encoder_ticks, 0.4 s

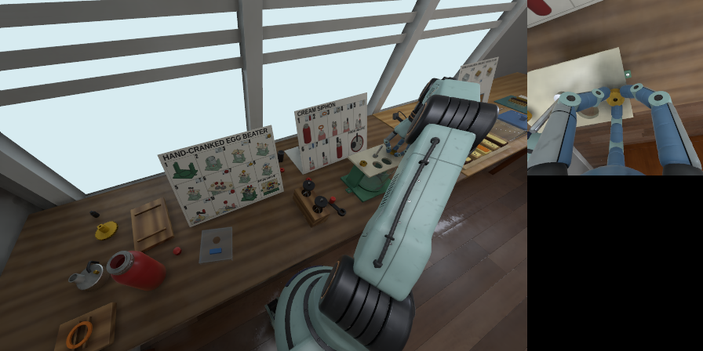R joints 61 51 54 4 74 73, 318 -576 152, 0 0 -100, -71 -71 0, 19, tips 0 -17 146, 17 7 145, -14 12 146. Torso joints 318. Base. Head -25 50. Camera 38 177 666, 58 -27 -76, -42 -91 0
2746,2623,2657,2091,2892,2876,19,0,-17,146,17,7,145,-14,12,146,318,0,0,2048,1763,2616

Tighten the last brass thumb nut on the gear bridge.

2746,2623,2658,2092,2891,2881,35,0,-26,146,24,13,146,-22,14,146,318,0,0,2048,1764,2617
